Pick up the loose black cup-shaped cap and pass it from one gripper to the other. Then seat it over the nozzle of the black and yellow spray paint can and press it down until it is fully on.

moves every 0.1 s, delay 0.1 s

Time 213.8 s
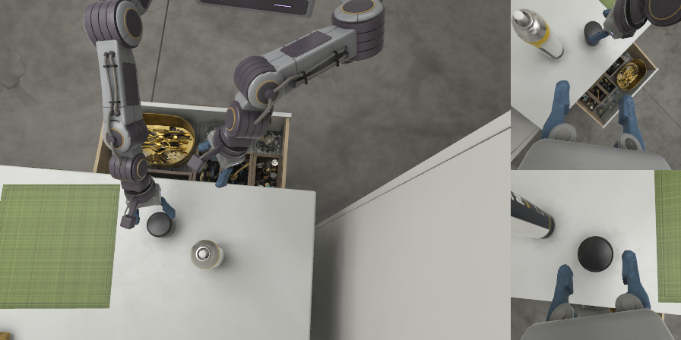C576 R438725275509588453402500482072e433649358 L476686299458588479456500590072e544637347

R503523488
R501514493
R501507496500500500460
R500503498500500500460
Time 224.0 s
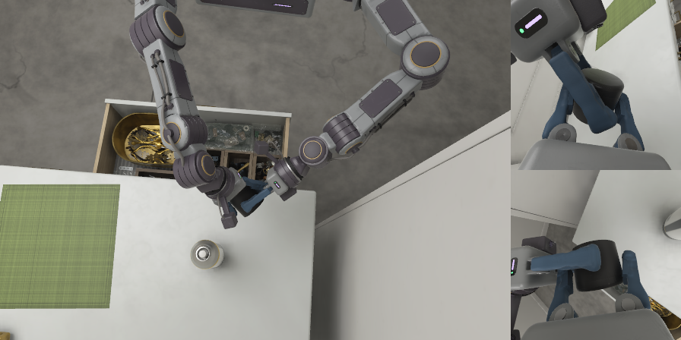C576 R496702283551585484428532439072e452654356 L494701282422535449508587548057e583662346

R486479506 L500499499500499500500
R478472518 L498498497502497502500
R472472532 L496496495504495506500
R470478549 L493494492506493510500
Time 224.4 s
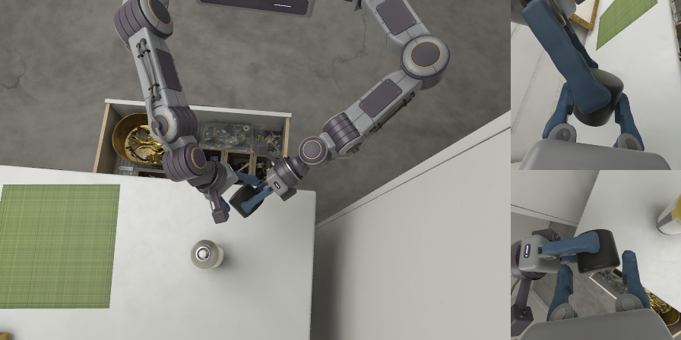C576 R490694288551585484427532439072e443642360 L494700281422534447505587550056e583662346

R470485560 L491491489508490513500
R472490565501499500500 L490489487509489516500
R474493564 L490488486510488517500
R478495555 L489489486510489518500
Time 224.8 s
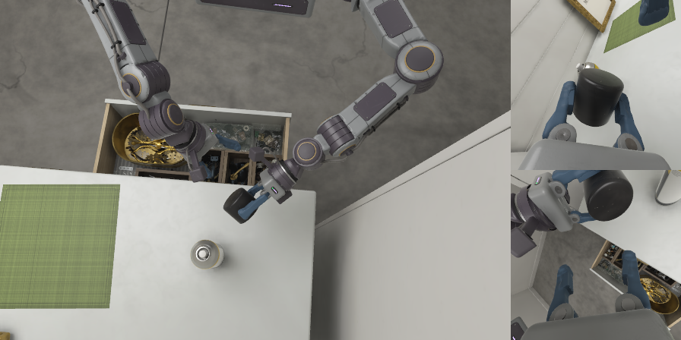C576 R480690308551584483427532439072e426625373 L491697277424527442484580558056e580665344

R483497543 L489489486510489519500
R489498527 L489490486509489519500
L490489486509489520500
L490490486509490520500
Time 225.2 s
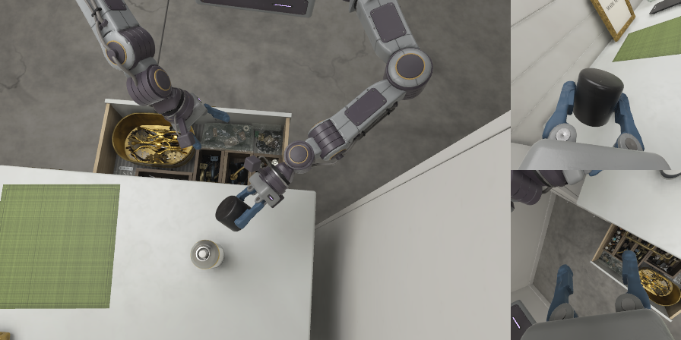C576 R476689319551584484428532439072e419621380 L487694273426519436463569563056e577668343

L490492485509491520500
L489493485509492520500
L488493485509492520500
L486494483509492521500
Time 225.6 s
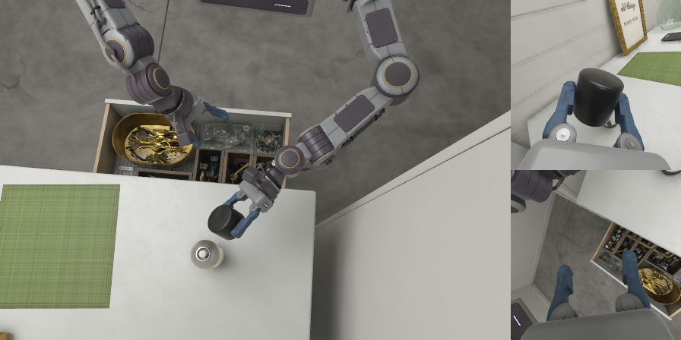C576 R476689320551585485428533439072e419621381 L484691268430510430443550565056e572673342

L484496480508492521500
L482497477508493522500
L481498476507494522500
L481501476507494521500
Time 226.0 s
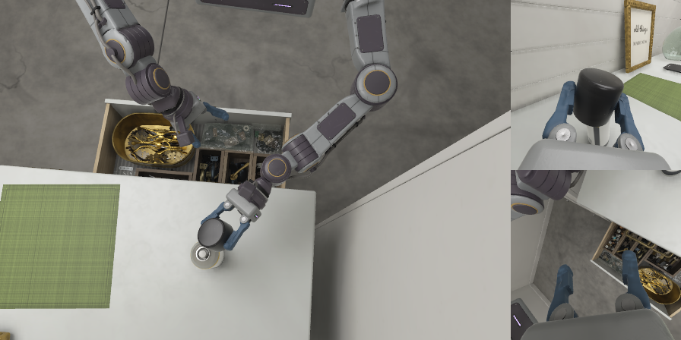C576 R476689320551585485428533439072e419621381 L478689261434500425428527563056e563678340

L481503477507495520500
L484503480505496517500
L488502485504497514500
L493502492
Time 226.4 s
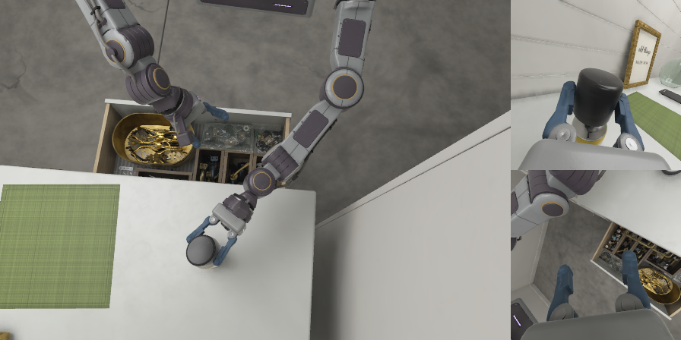C576 R476689320551585485428533439072e419621381 L472690253439492421421505561056e547684342

L497502496501499504500
L499501499
hold
L500499500500499500490
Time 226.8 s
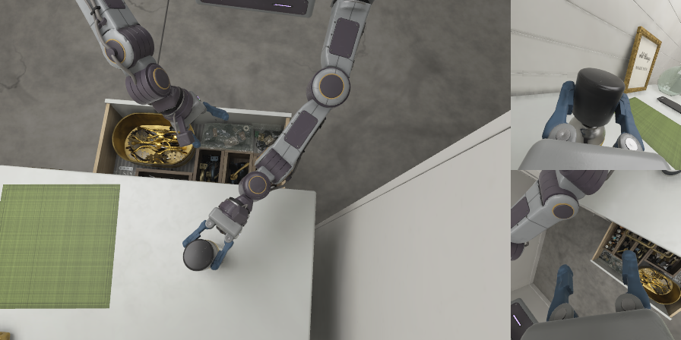C576 R476689320551585485428533439072e419621381 L471690252441490420420500560059e540685343

L500499500500499500490
L500500500500500500490
L500500500500500500490
L500500500500500500490
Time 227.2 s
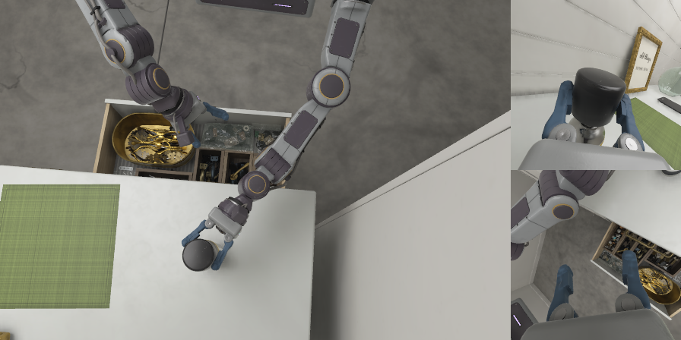C576 R476689320551585485428533439072e419621381 L471690252441490420419500559063e540685343

L500500500500500500490
hold
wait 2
L500502500
L500504500
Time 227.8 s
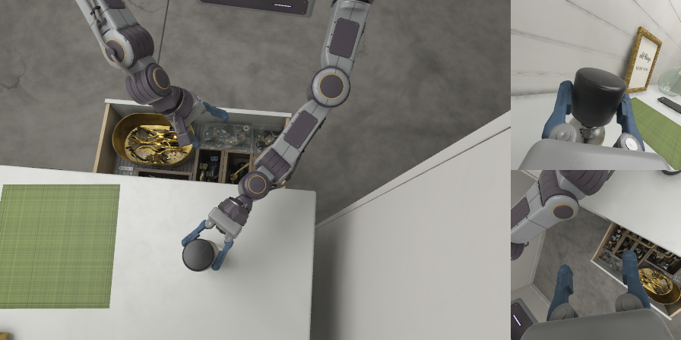C576 R476689320551585485428533439072e419621381 L471690252441490420419500559064e540685343

L500506501
L500506501
L500507501
L499507501
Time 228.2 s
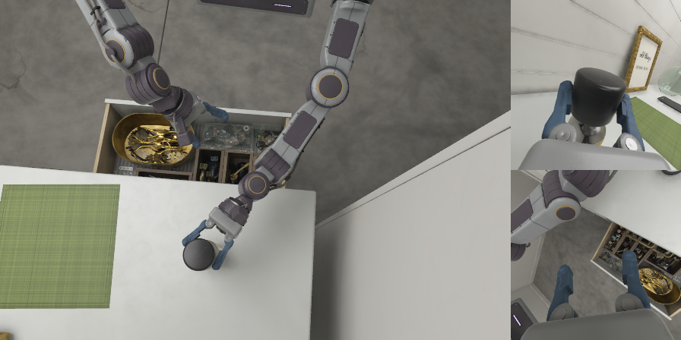C576 R476689320551585485428533439072e419621381 L471692252441490420420500559064e539686344

L499507501
L499507501
L500507500
L500506500
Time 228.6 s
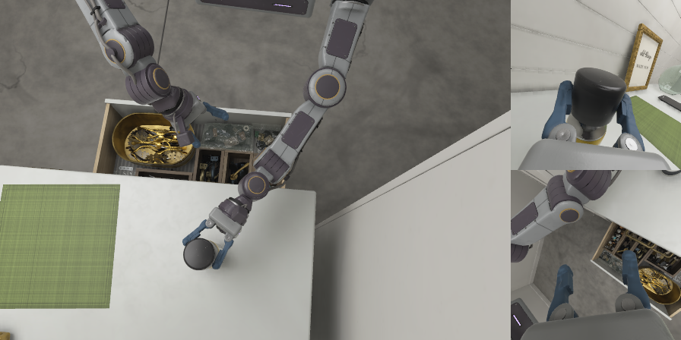C576 R476689320551585485428533439072e419621381 L471695252441490420420500559064e538687344

L500506500
L500506500
L500507500
L500507500
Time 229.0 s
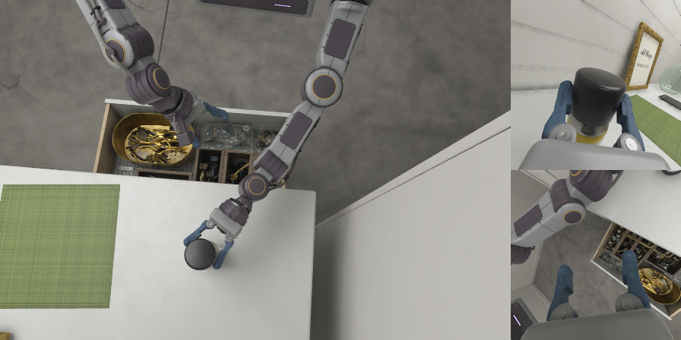C576 R476689320551585485428533439072e419621381 L471697252441490420420500559064e537688345

L501507499
L500507500
L500506500
L500506500
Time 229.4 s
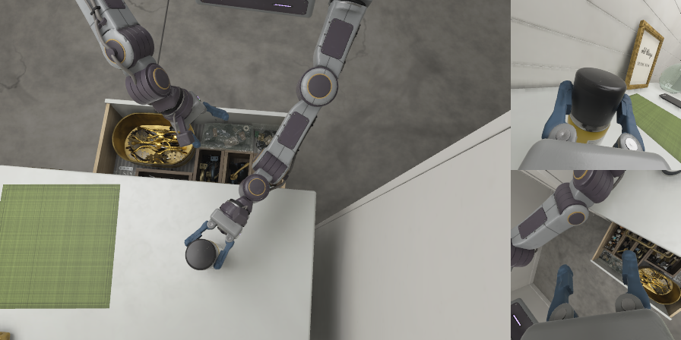C576 R476689320551585485428533439072e419621381 L471699252441490420420500559064e534689346

L500506500
L499507500
L500507500e488502505
L500510500
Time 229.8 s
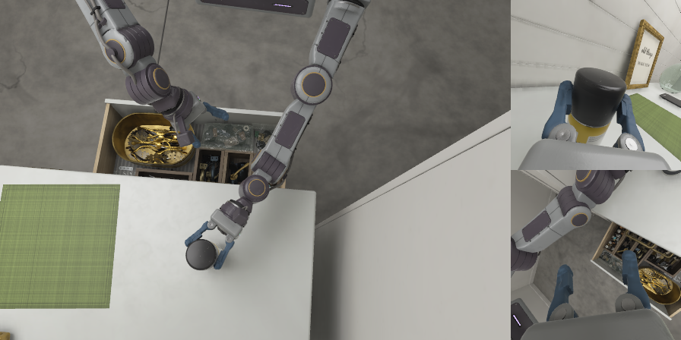C576 R476689320551585485428533439072e419621381 L471700252441489420420500560064e530690348

Re503499501 L501512501501500499500e489501505
L500500501500500500500e500500500
L500500502501500499500e508499497
hold
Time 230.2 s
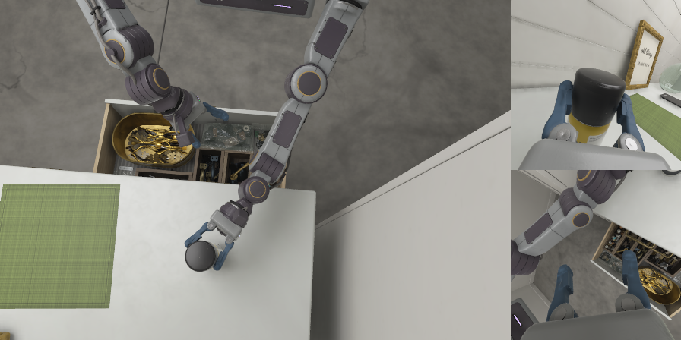C576 R476689320551585485428533439072e419621381 L471700252441489420420500560064e528690349

hold
hold
hold
L500500500501500500500
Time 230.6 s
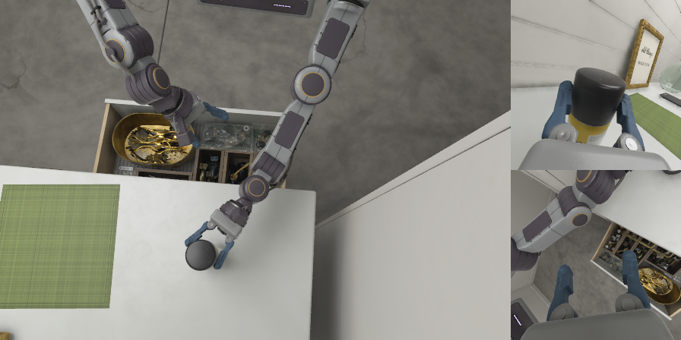C576 R476689320551585485428533439072e419621381 L471700252441489420420500560064e531690347

L500501500
L500501500501500500510
L500502500
hold
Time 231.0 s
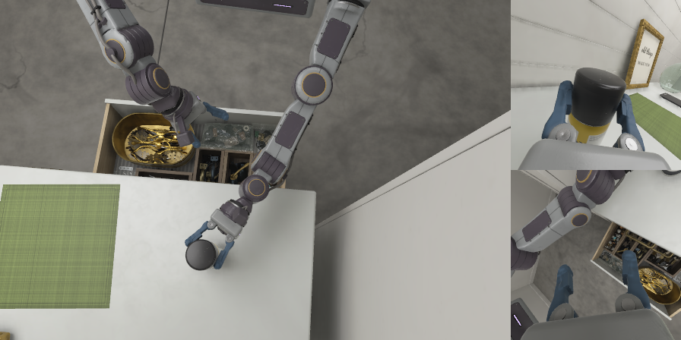C576 R476689320551585485428533439072e420621381 L471700252441489420420500559064e531690347

hold
hold
hold
L501499501
L505499507499500500500
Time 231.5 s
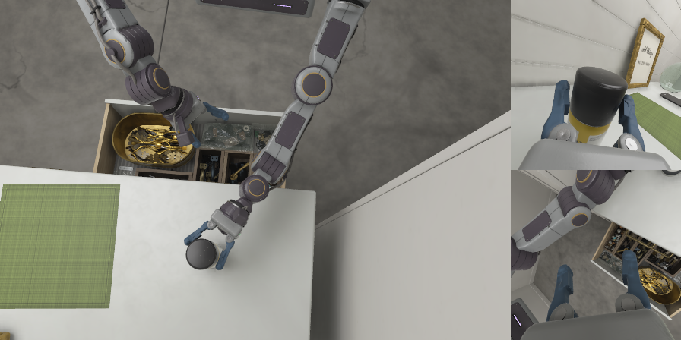C576 R476689320551585485428533439072e420621381 L471701252441490420420500560072e532690347

L512501516e550498486
L521501528e568495486
L530499539501500500500
L532496542
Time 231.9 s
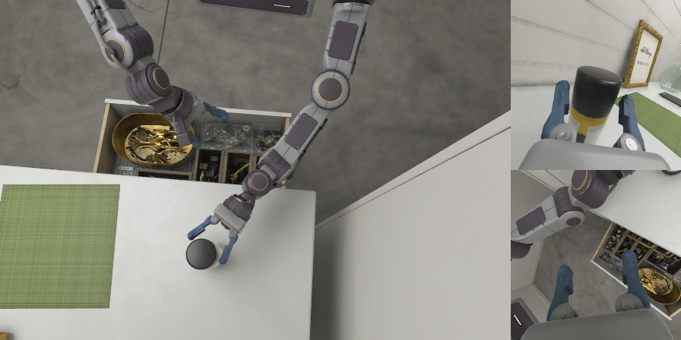C576 R476689320551585485428533439072e419621381 L475701258441489420419501559072e552689343

L527491537
L518492525
L509494513
hold
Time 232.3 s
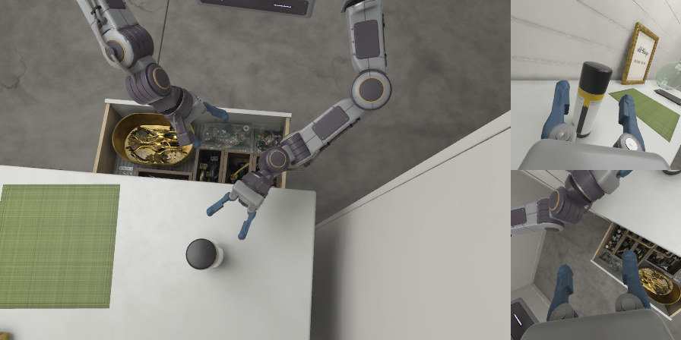C576 R476689320551584485428533439072e419621381 L484699269441491420419500559072e566687343

hold
hold
hold
hold
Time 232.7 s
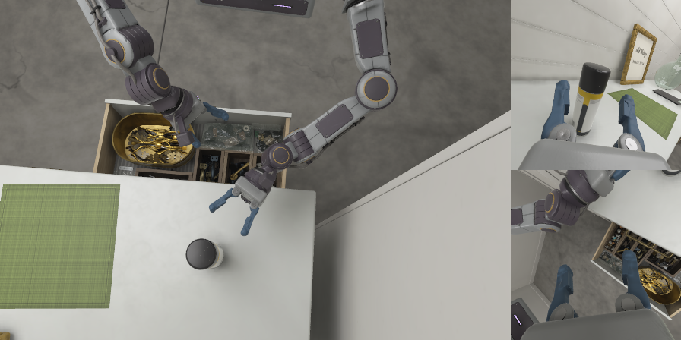C576 R476689320551585485428533439072e420621381 L484698270441490420419500559072e567686343

hold
hold
hold
hold
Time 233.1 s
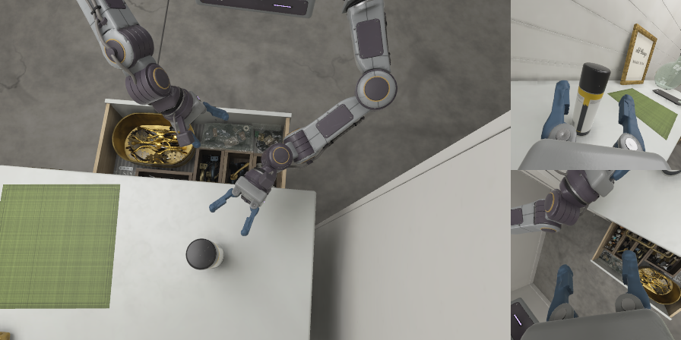C576 R476689320551585485428533439072e420621381 L484698270441490420419500559072e567686343

hold
hold
hold
hold
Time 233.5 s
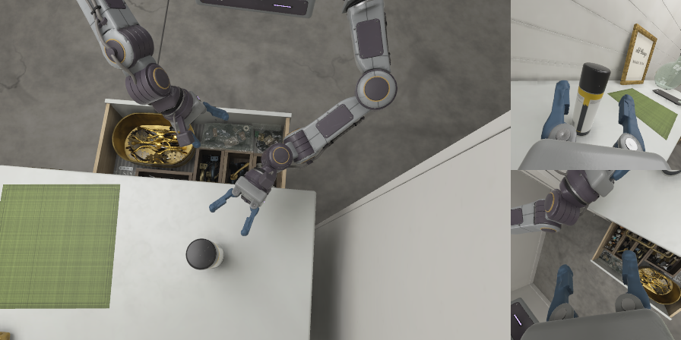C576 R476689320551585485428533439072e420621381 L484698270441490420419500559072e567686343

done
